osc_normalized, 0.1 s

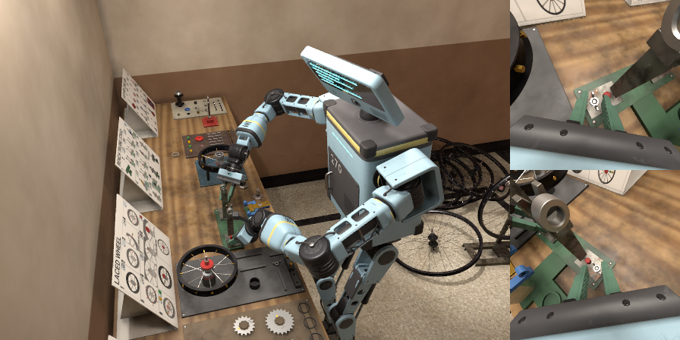R 483 -258 63, 43 52 -74, 77 -64 0, 24. L 493 -43 29, 52 -42 -74, -62 -78 1, 25. Base. Camera 678 1087 1166, -19 -79 -58, -97 25 -1

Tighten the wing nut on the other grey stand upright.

[0.000, 0.000, 0.000, 0.000, 0.000, 0.000, 0.57, 0.000, 0.000, 0.000, 0.000, 0.000, 0.000, 0.54, 0.000, 0.000, 0.000]
